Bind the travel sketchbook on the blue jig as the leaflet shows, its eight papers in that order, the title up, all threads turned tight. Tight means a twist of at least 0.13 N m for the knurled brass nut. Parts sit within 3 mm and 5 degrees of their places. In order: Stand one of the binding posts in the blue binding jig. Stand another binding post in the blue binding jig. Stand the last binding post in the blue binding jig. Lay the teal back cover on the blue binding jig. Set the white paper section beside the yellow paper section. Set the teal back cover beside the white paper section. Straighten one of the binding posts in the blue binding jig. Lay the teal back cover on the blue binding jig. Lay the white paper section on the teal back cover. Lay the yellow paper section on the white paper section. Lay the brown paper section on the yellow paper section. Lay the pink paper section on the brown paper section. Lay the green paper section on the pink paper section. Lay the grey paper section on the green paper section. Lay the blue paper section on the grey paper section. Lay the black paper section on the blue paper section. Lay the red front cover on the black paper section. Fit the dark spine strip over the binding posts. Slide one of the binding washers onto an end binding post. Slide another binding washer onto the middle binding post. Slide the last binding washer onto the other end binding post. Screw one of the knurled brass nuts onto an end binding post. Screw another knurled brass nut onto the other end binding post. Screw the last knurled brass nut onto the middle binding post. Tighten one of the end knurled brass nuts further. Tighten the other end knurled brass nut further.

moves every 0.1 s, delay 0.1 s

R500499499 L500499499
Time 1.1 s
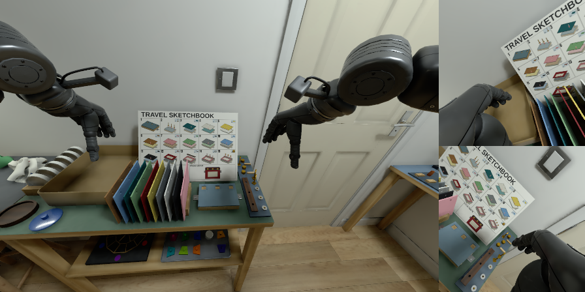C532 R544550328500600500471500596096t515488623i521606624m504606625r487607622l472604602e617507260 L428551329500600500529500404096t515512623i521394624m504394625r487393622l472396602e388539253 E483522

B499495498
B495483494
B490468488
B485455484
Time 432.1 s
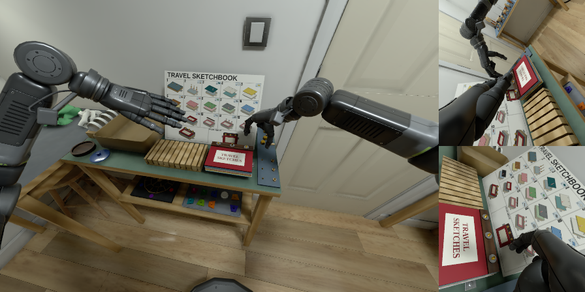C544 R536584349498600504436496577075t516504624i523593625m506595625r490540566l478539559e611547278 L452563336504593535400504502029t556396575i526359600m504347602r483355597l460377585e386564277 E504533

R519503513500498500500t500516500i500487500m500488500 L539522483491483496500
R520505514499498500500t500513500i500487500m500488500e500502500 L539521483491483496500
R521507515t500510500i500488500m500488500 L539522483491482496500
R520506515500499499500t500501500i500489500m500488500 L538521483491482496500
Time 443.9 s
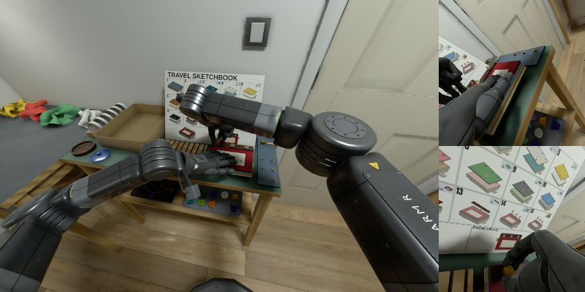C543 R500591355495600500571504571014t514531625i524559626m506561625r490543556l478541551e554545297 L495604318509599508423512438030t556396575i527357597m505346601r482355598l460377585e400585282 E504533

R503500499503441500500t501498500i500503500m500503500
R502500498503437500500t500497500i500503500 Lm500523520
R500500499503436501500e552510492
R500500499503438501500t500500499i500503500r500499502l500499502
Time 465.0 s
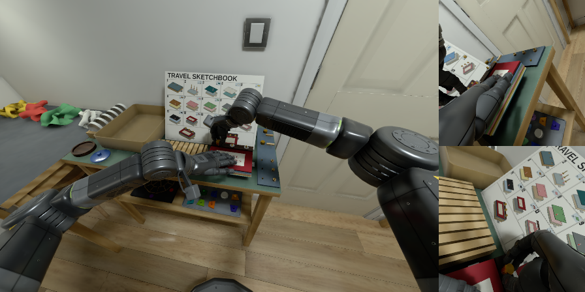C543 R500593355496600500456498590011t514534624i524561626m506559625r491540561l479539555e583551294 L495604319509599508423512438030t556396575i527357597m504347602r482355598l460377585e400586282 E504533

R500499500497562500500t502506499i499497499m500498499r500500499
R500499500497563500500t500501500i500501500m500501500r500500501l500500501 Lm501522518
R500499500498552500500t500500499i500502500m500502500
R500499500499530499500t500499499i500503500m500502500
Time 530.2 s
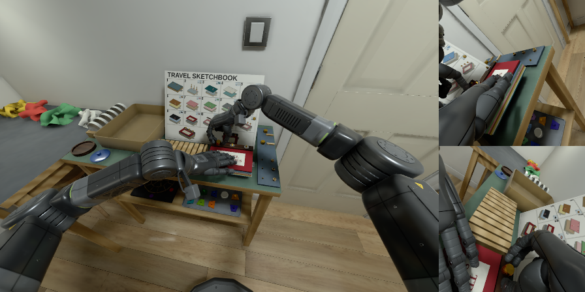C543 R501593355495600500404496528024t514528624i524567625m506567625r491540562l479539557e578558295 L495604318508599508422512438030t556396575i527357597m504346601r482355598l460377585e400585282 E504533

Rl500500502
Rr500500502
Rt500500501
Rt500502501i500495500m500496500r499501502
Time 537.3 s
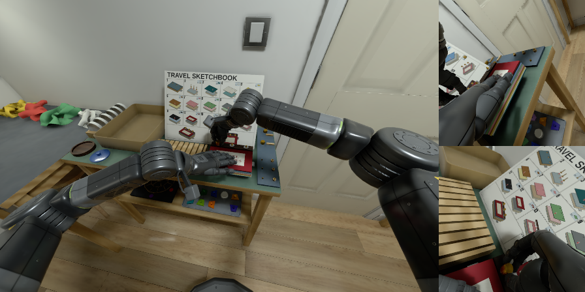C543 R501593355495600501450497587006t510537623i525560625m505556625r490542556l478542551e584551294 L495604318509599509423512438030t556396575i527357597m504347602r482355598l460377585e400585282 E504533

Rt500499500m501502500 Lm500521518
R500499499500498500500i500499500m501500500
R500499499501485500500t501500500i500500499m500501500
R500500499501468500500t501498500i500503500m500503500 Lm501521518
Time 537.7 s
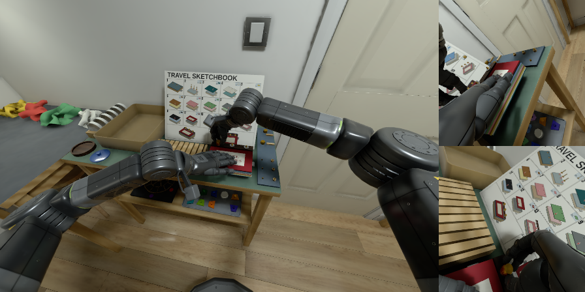C543 R501593355495600500448497586010t509535623i526562626m506558625r490542556l478542551e583551294 L495604318509599509422512438030t556396575i527357597m504347602r482355598l460377585e400585282 E504533

R500500499502457500500t503493501i500506500m500507500r500499504l500499503
R500500499502453500500t505493501i498505500m500509500
R501499500503452500500t504495501i498501500m500507500r500497505l501498506
R501500500503454500500m500502500r500499505
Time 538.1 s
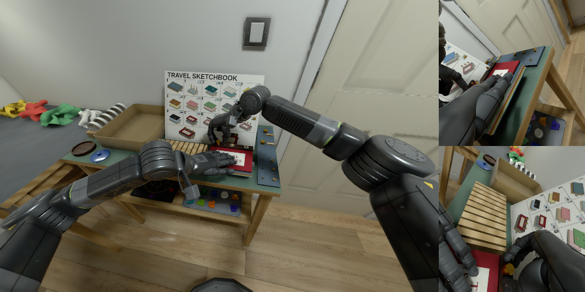C543 R500593355495600499412496547023t513529624i525567625m506566625r490541560l478541554e583556294 L495604318509599509423512438030t556396575i527357597m504347602r482355598l460377585e400585282 E504533

R500500500502467501500t501500500m500499500r500500504l500500503
R500500499i500499500r500501503l500500502
Rr500500502l500500502e498497501
Rt501500500r500500502
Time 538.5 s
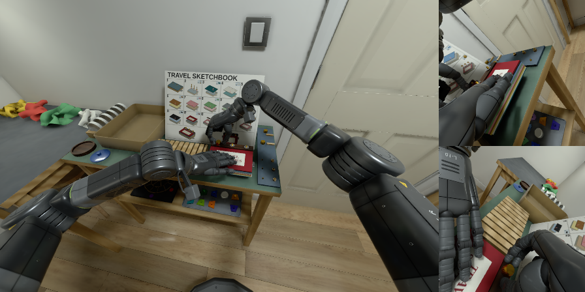C543 R500593355495600499401495511023t514528624i524566625m506566625r490540564l478540558e574559296 L495604318509599508423512438030t556396575i527357597m505347602r482355598l460377585e400585282 E504533

Rt501500500 Lm500521518
hold
Rt500504500i500495500m500496500
Lm500521518
Rt500504500i500495500m500496500
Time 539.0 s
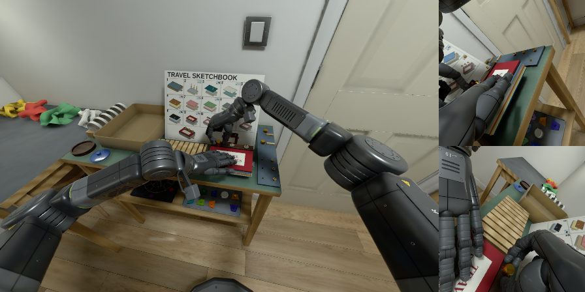C544 R501593355495600500401495512021t515529624i524564625m506565625r490540566l479540559e575557296 L495604318509599508423512438030t556396575i527357597m505347602r482355598l460377585e400585282 E504533

Rt500504500i500499500m500496500
Rt500504500m500496500
Rt501500500i499498500m501500500
Rt501509497i499493498m500496498r500500499l500500499 Lm499521518
Rt502520492i498487495m499491495r500500497l500500498
Rt503528488i497484494m499486494l501500497
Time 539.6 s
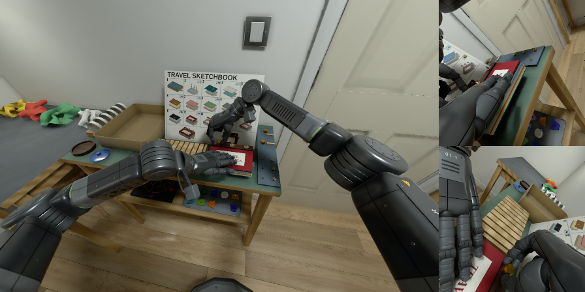C544 R501593355495600500401495512013t515533624i524561626m507562625r490540566l478540559e575557296 L495604318509599508423512438030t556396575i527357597m505347602r482355598l460377585e400585282 E504533

Rm499487494r500500497
R500499500500508500500r500500497l501501498
R501499500499524500500r500500497l500500498
R501499500499540500500r500500497l500500498
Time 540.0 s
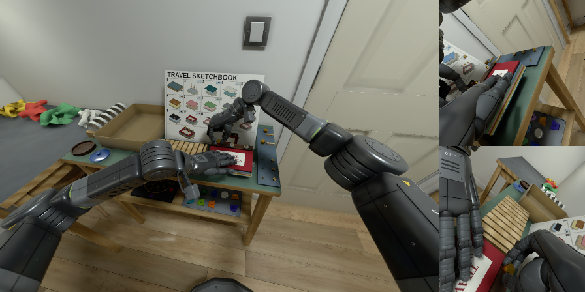C544 R500593355495600500401495514010t514535624i524560625m506560624r490540562l479540556e575558296 L495604318509599508422512438030t556396575i527357597m504347602r482355598l460377585e400585282 E504533

R501499500498547500500
R501499501498548500500t506526489r500501497l500501498 Lm500522518
R501499502498544500500e504489499
R502498502500529500500t512526489m500485493l500501498
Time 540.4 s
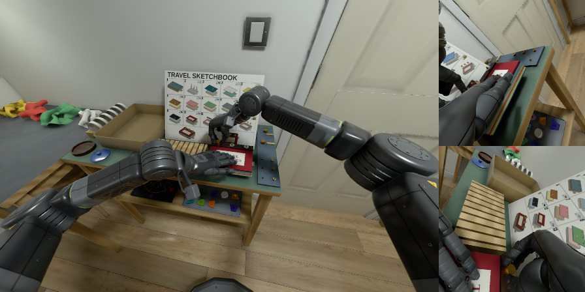C543 R500593355495600499423497563008t509536623i524557625m505561625r490540559l479540554e584554294 L495604318509599508422512438030t556396575i527357597m504347602r482355598l460377585e400585282 E504533

Rr499501498l500501498 Lm501521519
hold
R502498501500501500500t515526489
Rt516526489r500502499 Lm500521518
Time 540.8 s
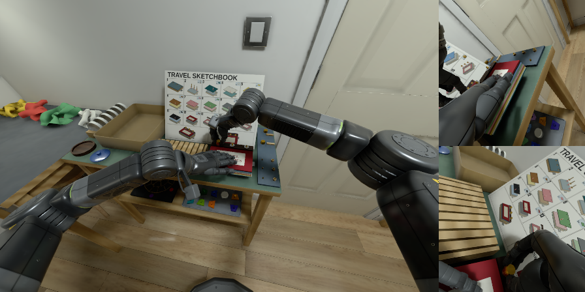C544 R500593355495600500441497580008t507536623i524557625m506560625r490541556l478542551e584553294 L495604318509599508422512438030t556396575i527357597m505346602r482355598l460377585e400585282 E504533

Rt514525490m499487494r500501500 Lm500520518
Rt508512496i499494498m499494497
Rt499500500i499500500m500499500r500499500 Lm500521518
Rt500499500i500501500m500501500 Lm500520517
Rt500501500i499500500m501500500
R502499501500489500500t501500500i500500499m500500499 Lm500521518
R502499500501472499500t501499500i500501500m500502500e499505500 Lm500522518
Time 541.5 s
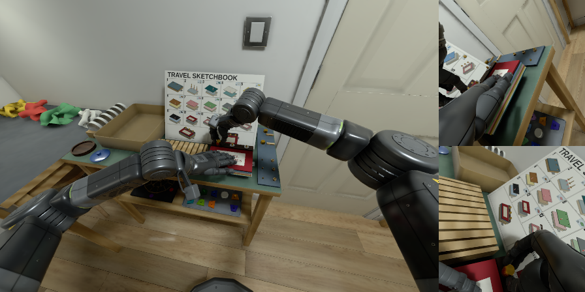C544 R500593355495600500441497581012t507534623i524560626m506562625r490542556l478542551e584553294 L495604318509599508423512438030t556396575i527357597m505346602r482355598l460377585e400585282 E504533

R502500500502458500500t501495500i500504500m500505500
R501499500503452500500i499503499
R500500500502449500500t500497500i499502499m500501500
R499498499502458501500e472502507
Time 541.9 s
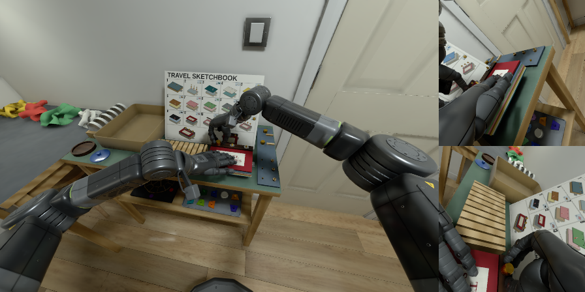C543 R501593355496600500412496547019t508531623i524564625m507566625r490542556l478542551e582556294 L495604318509599508423512438030t556396575i527357597m504347602r482355598l460377585e400585282 E504533

R499498499501476501500m500498500
R501498499t502499500m500499500r500499502l500499502
R501499499500499500500t505499501r500499506l500499503 Lm499522518
Rt506499501m500501500r500499505l501497504
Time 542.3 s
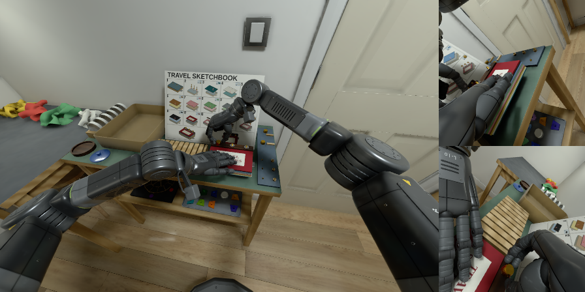C543 R500593355495600500401495512020t508530623i524564625m507564625r490541556l478541551e575557296 L495604318509599508423512438030t556396575i527357597m505347602r482355598l460377585e400585282 E504533

Ri500501501l501499505
R501500500t503502501i500499501m500498501r500500506l501499506 Lm500522519
Rt502505500i500496500m500496500r500500505
Ri500494500m500495500
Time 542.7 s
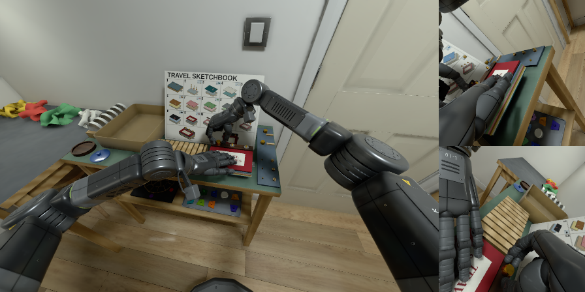C543 R500593355495600500401495511021t514529624i524565626m507565625r490540562l479539557e574557296 L495604318509599508423512438030t556396575i527357597m504347602r482355598l460377585e400585282 E504533

Rt501505500i500494500m500495500 Lm500522519
Rt500502500i500499500m499500500
Rt501510497i499495498m499496498r500500499l500500499
Rt503521492i498490496m499491495r500500497l500500497 Lm500522519
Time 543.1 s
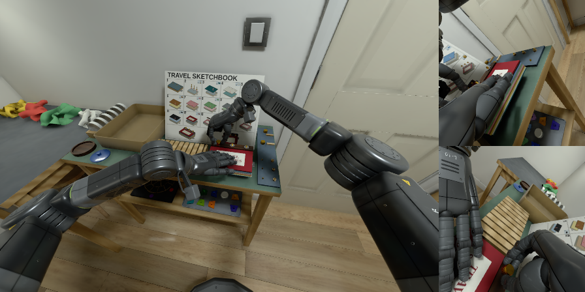C543 R500593355495600500401495511014t515532625i524561626m506561626r490540566l479539560e574557296 L495604318509599508422512438030t556396575i527357597m504346602r482355598l460377585e400585282 E504533

Rt504528487i497485494m500486493
R500499499500503500500t503526488m500487494r500500497l501500497
R500499499500517500500t503526488i497484494m499487494r500500497l501501497
R500499499499533500500m499487494
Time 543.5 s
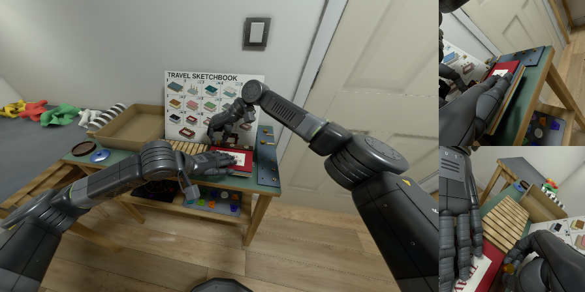C543 R501593355495600500401495512010t515535623i524561625m506560625r490540563l479539557e575557296 L495604318509599508423512438030t556396575i527357597m504346602r482355598l460377585e400585282 E504533

R501498500498545500500r500500497l500500498e527485493
R501498500498548500500t507526489r500500497l500500498
R501498501498548500500
R502498501498546500500t510526489i498487495m499485493r500501498l500501498
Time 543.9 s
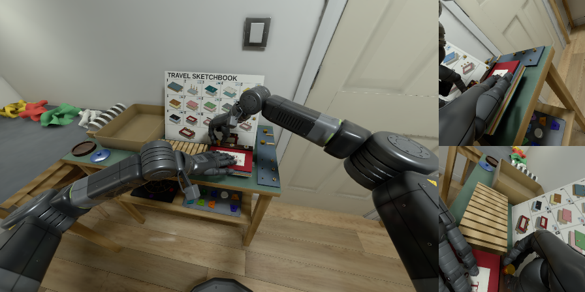C543 R500593355496600500418497558009t510536623i524558625m506560625r490540559l479540554e583553294 L495604318509599508423512438030t556396575i527357597m504346602r482355598l460377585e400585282 E504533

R502498501499532501500t512526489r500501498l500501498
hold
Rt515525489i496488495r499501499l500501499
hold
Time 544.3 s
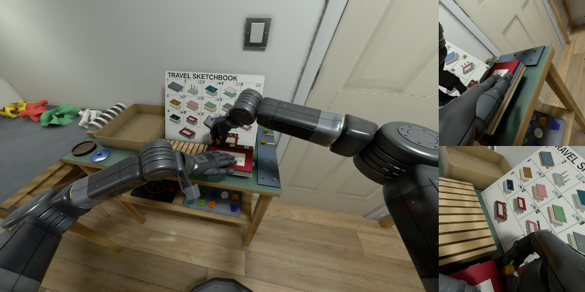C543 R501593355495600500450497586006t507537622i526557625m505558624r490541557l479541552e584548294 L495604318509599508422512438030t556396575i527357597m504346602r482355598l460377585e400585282 E504533

Rt516525489i495487494m500488494r499501499 Lm500523519
Rt508513496i497493497m500494497
Rt498500500i501498500m500502501r501500500
Rt498499500i501499500m500503501
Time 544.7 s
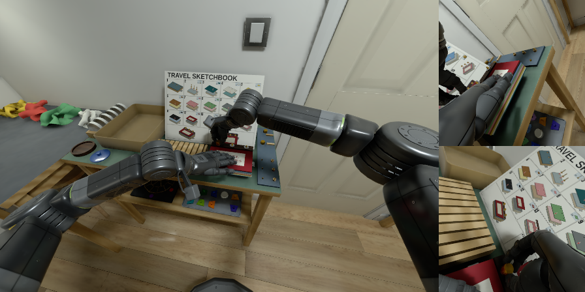C543 R501593355495600500450497586006t509537623i525560625m505556624r490542556l478542551e584548294 L495604318509599509423512438030t556396575i527357597m504347602r482355598l460377585e400585282 E504533

Rt499499499i501500499m500503500
R500499499500491500500t500501499i499498499m500501500
R500500499501475499500t501500500i500499500m500501500 Lm500522518
R501500500501460499500t502495501i500504500m500505501r499499502l500499501
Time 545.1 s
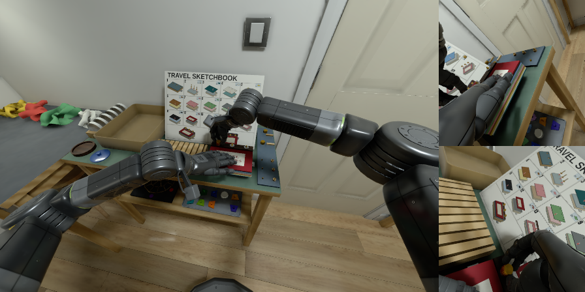C543 R501593355495600500448497585010t507535622i526560625m505559624r491542556l478542551e584548294 L495604318509599509423512438030t556396575i527357597m504347602r482355598l460377585e400585282 E504533

R501500500502454500500t506493502i499506500m501507501r499499504
R501500500502452501500t506493501i498506499m501507500l500498505
R500500499503452501500t505497501i498502500m501502500r500499506l500499504 Lm501521518
R500499499503461501500
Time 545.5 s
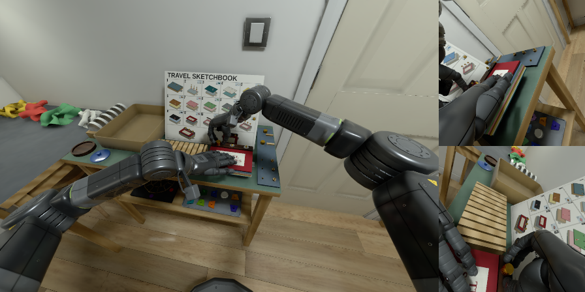C543 R501593355495600499411496545022t512529624i525566625m506566625r490541560l478540553e582555294 L495604318509599509423512438030t556396575i527357597m504347602r482355598l460377585e400585282 E504533

R500499499502478500500r500500504l501500502e484500504
Rr500500502
Rt501500500r500500502l500500502
R501499499500500500500r500500501l500500502
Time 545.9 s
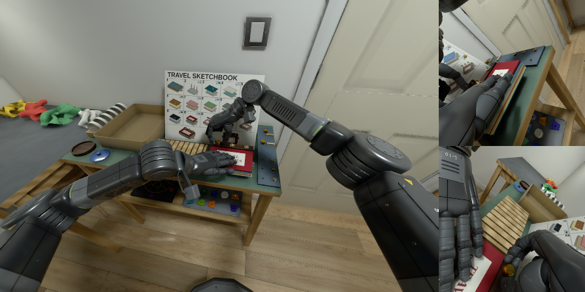C544 R500592355495600500401495512022t514528624i524566625m506566625r490540565l479540557e575556296 L495604318509599509423512438030t556396575i527357597m505346602r482355598l460377585e400585282 E504533

Rt501503500i500498500m500498500l500499502
Rt500505500i500496500m500495500 Lm500521518
Ri500496500
Rt500504500i500495500m500495500
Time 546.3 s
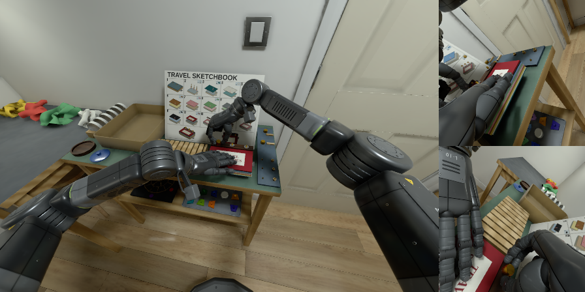C544 R500592355495600500401495512016t515532624i524563625m506563625r490540566l478539559e575556296 L495604318509599508423512438030t556396575i527357597m505346602r482355598l460377585e400585282 E504533

Rt500504500i500495500m500501500
R501500500t500499500i500497500m500501500
Rt501510496i499496498m500494497r500500499l501501499
Rt502519493i498492497m499489496r500500497l501501497 Lm500522519
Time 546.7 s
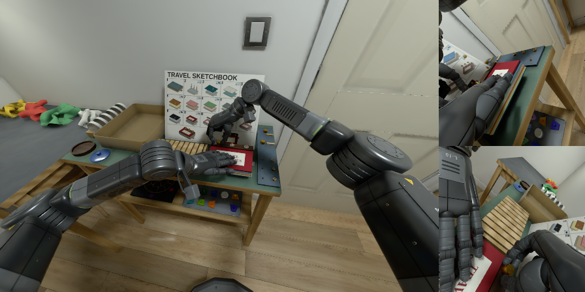C544 R500592355495600500401495512014t515532625i525560626m506563626r490540566l478539559e575556296 L495604318509599508423512438030t556396575i527357597m505346602r482355598l460377585e400585282 E504533

R501500500500503500500t502518494m499491497
R501499500499518500500t502519493i498491497m499491496r500500497l501500497
R501499500499534500500r500500497l500500498
R501499500498545500500t503523491i497489496m500489495l500500498
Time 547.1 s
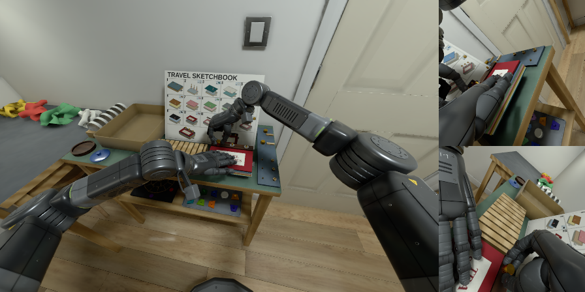C544 R501593355495600499403496525010t515535624i524560625m506560625r490540562l479540556e577556296 L495604318509599508423512438030t556396575i527357597m504346602r482355598l460377585e400585282 E504533

R500499500498547500500t504525490i497487495m500488495r500500497l500500498e519477494
R500499501498547500500t506526489m500487494l500501498e508482497
R501498501499536501500r500501497l500501498
R502498502500520501500t511526489i497490496m499485493l500501498
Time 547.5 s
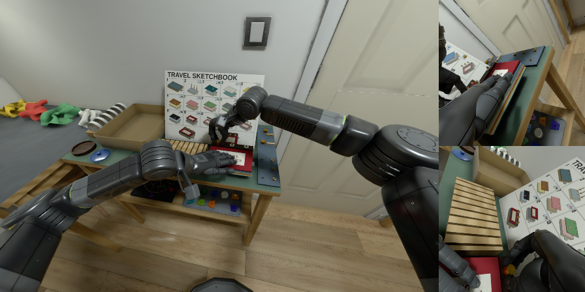C543 R500593355495600500433497575008t509536623i524557624m506561625r490540559l479540553e584550294 L495604318509599508423512438030t556396575i527357597m504346602r482355598l460377585e400585282 E504533

Rt513526489r500501498l500501498
hold
Rt515526489m500487494r500501499l500501499
R501499500500500500500
Rt515527488i497488495r500501499
hold
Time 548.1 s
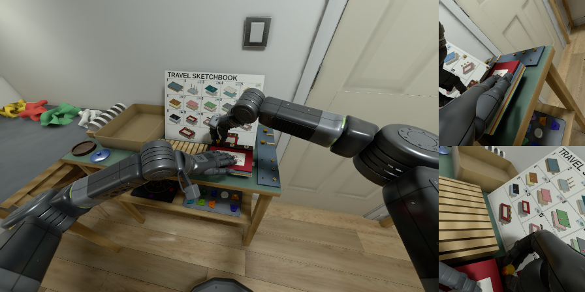C543 R500593355495600501441496581008t509536623i524558625m507560625r490541557l478542551e584549294 L495604318509599508423512438030t556396575i527357597m504346602r482355598l460377585e400585282 E504533

Rt516527488m499486493r499502499
Rt512520492i498491496m499490495r499501500
R501499500t504507498i499497499m499496499r500500501
R502499501t499500500i500501500m500501500r501499500
R502499501500501499500t500499500
R502499501500498499500
